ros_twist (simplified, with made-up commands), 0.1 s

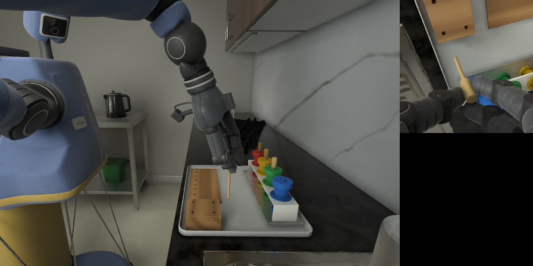R 638 -411 1036, 39 9 -92, 34 91 24, 1, tips 0 -12 176, 15 16 179, -15 7 176. Base. Camera 525 -839 1219, 9 96 -26, 100 -9 1

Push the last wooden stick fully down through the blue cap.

twist: {linear: {x: 0.209, y: 0.035, z: 0.087}, angular: {x: -0.04, y: 0.01, z: -0.06}}
gripper: {position: 0.000}
thumb: {thumb_x: 0.000, thumb_y: 0.000, thumb_z: 0.000}
index: {index_x: 0.000, index_y: 0.000, index_z: 0.000}
middle: {middle_x: 0.000, middle_y: 0.000, middle_z: 0.000}
cmd_vel: {linear: {x: 0.000, y: 0.000}, angular: {z: 0.00}}
